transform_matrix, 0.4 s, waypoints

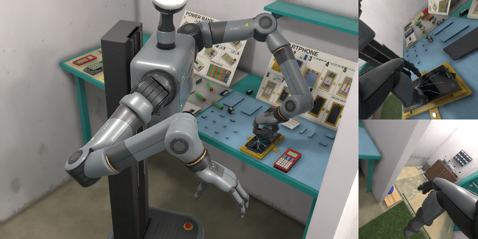R 353 -493 254, 0 0 -100, 100 0 0, 96, tips 17 -13 122, 29 106 123, 6 107 125, -18 107 121. L 442 113 46, -1 0 -100, 95 -31 -1, 34, tips 17 -12 123, 27 -81 125, 6 -44 75, -13 -40 67. Base. Camera 424 -1248 1026, -20 80 -57, 97 25 2
right matrix: 0.002 1.000 -0.003 0.353 1.000 -0.002 -0.003 -0.493 -0.003 -0.003 -1.000 0.254; gripper: 0.096; thumb: 0.017 -0.013 0.122; index: 0.029 0.106 0.123; middle: 0.006 0.107 0.125; ring: -0.018 0.107 0.121
left matrix: 0.307 0.952 -0.008 0.442 0.952 -0.307 0.000 0.113 -0.003 -0.007 -1.000 0.046; gripper: 0.034; thumb: 0.017 -0.012 0.123; index: 0.027 -0.081 0.125; middle: 0.006 -0.044 0.075; ring: -0.013 -0.040 0.067
base: 0.000 0.000 0.000

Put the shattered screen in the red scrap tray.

right matrix: 0.001 1.000 -0.002 0.354 1.000 -0.001 -0.002 -0.493 -0.002 -0.002 -1.000 0.254
left matrix: 0.307 0.952 -0.008 0.444 0.952 -0.307 -0.002 0.113 -0.004 -0.007 -1.000 0.036; index: 0.026 -0.080 0.125; middle: 0.006 -0.044 0.076
